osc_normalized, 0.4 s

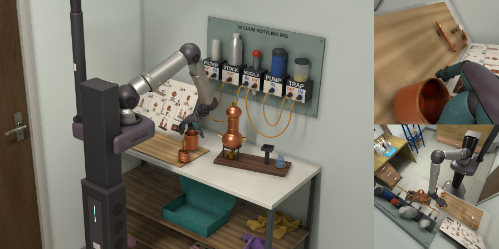R 543 12 94, 23 5 -97, -24 97 0, 96, tips 15 -13 123, 24 104 125, 6 106 125, -10 40 66, -22 39 60. Base. Camera -1631 -1690 1354, 72 57 -40, 63 -78 1

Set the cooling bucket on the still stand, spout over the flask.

[0.000, 0.000, 0.000, 0.000, 0.000, 0.000, -0.76, 0.000, 0.065, 0.010, 0.000, -0.044, 0.014, 0.000, -0.033, 0.000, 0.000, 0.000, 0.000, 0.000, 0.000, 0.000, 0.000, 0.000, 0.000]
